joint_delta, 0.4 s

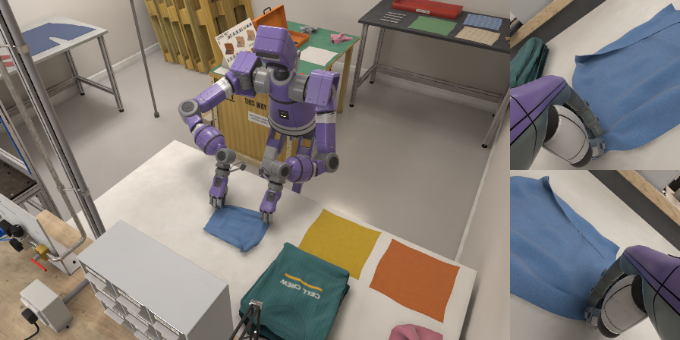R joints 99 37 -97 101 34 -64 80, 557 -92 813, 0 1 -100, 100 2 0, 0, tips 16 42 121, 20 56 123, 4 57 123, -12 55 121. L joints 51 18 -28 103 8 -83 32, 551 120 813, 0 0 -100, -100 -2 0, 1, tips 16 -41 122, 20 -56 124, 4 -58 124, -13 -56 122. Torso joints 414. Base. Camera 1565 534 2067, -68 -31 -67, -40 92 -2

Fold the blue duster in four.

R524503491511512493503500t500505498i500496499m500499500r500499500 L509502504513504485498499t500492498i500503499m500502500r500501500 T498 B500500500
